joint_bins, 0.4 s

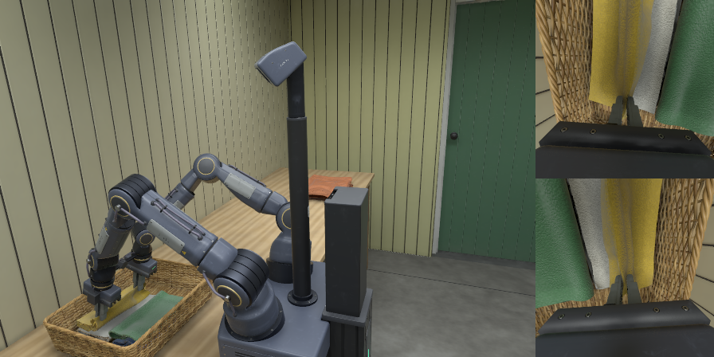R joints -16 65 7 76 -49 41 -36, 596 -6 877, 27 0 -96, 96 0 27, 8. L joints -8 54 -9 86 -27 29 -67, 597 172 876, 26 0 -96, -96 1 -26, 8. Torso joints 570. Base. Camera -334 951 1612, 37 -89 -28, -93 -37 -5

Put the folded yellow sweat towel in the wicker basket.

123 128 121 141 113 114 149 10 123 129 119 141 123 108 137 10 128 128 128 128
